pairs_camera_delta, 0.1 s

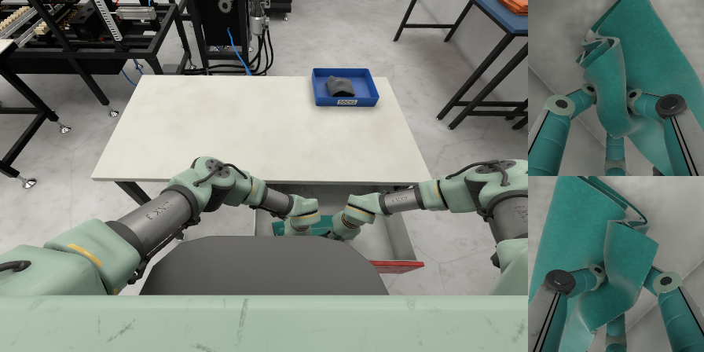R 268 212 826, 0 51 86, 0 86 -51, 6, tips 0 -11 147, 9 6 148, -10 6 147. L 108 217 815, 0 51 86, 0 -86 51, 6, tips 0 9 147, 10 -8 147, -10 -7 147. Base. Head 0 57. Camera 1511, 0 -54 -84

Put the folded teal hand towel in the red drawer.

R: position x=+0 y=+20 z=+6 rotation rx=-1.6 ry=+0.0 rz=+0.0 grip=+27 thumb thumb_x=+0 thumb_y=+29 thumb_z=-19 index index_x=-35 index_y=-21 index_z=-32 middle middle_x=+32 middle_y=-19 middle_z=-27 | L: position x=-1 y=+23 z=+10 rotation rx=-1.6 ry=+0.0 rz=+0.0 grip=+24 thumb thumb_x=+0 thumb_y=-27 thumb_z=-19 index index_x=-32 index_y=+21 index_z=-28 middle middle_x=+32 middle_y=+20 middle_z=-29
